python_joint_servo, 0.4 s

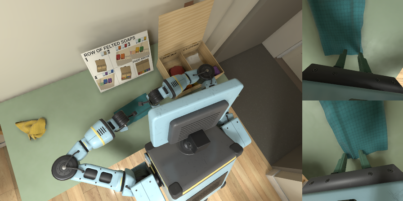R joints 127 17 -98 111 90 -83 4, 421 -16 850, 3 0 -100, 100 -1 3, 36. L joints 138 52 -110 132 -90 78 158, 402 210 857, 6 0 -100, -98 17 -5, 34. Torso joints 341. Base. Camera 225 214 1868, 22 -23 -95, -48 -87 10
right.servo_j([2.209, 0.296, -1.706, 1.929, 1.579, -1.444, 0.066])
right.gripper.move(0.036)
left.servo_j([2.400, 0.911, -1.913, 2.298, -1.579, 1.357, 2.766])
left.gripper.move(0.034)
torso.move(0.341)
base.move(0.000, 0.000, 0.000)

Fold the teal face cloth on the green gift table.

right.servo_j([2.224, 0.289, -1.710, 1.931, 1.598, -1.440, 0.353])
left.servo_j([2.404, 0.912, -1.910, 2.298, -1.575, 1.359, 2.765])
torso.move(0.340)
